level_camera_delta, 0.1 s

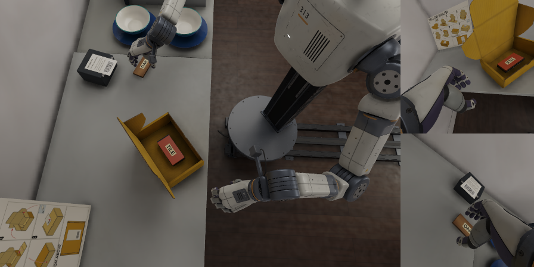R -221 861 599, 0 100 0, -99 0 17, 61, tips 15 9 125, 21 85 126, 4 85 125, -12 86 121, -27 88 109. L 89 787 89, -11 97 24, 90 0 43, 40, tips 15 -20 125, 21 -74 125, 4 -74 126, -12 -75 122, -27 -77 109. Base. Camera 1728, 1 95 33, 100 -1 0

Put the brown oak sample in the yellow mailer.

R481510544500525500501t500500500i500500499m500500500 L500500500500500500499t500500500i500500500m500500500r500500500l500500500 B500500500
